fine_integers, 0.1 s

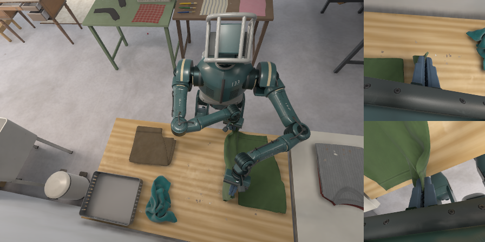R 232 95 949, 4 14 -99, -27 -95 -14, 3. L 624 86 1061, 56 -11 -82, -21 -98 -1, 2. Base. Camera 715 -36 2035, -41 -17 -90, -15 98 -11
23210,9541,94914,-29718,4074,-258,308,62380,8638,106150,29307,-3156,9157,235,0,0,0

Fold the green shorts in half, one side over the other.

23201,9681,94917,-29813,3959,-188,10,62380,8788,106164,29286,-3133,9157,0,0,2387,1
